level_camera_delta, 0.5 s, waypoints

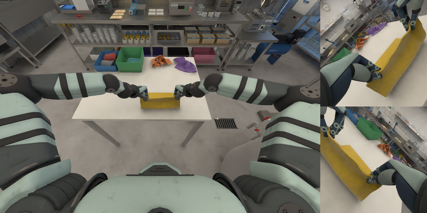R 94 506 410, -21 98 1, -23 -6 97, 0, tips 12 35 106, 16 46 106, 1 41 107, -11 39 102. L -83 507 404, 21 98 0, -24 6 -97, 0, tips 13 -28 106, 22 -39 105, 3 -41 107, -10 -38 103. Base. Head 0 56. Camera 1412, 0 83 56, 100 0 0

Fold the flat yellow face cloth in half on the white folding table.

R502522555468501495501t503523491i500484494m502491495r500500500 L503523552468498504500t502476491i494510495m501509495r500500500 B500500500
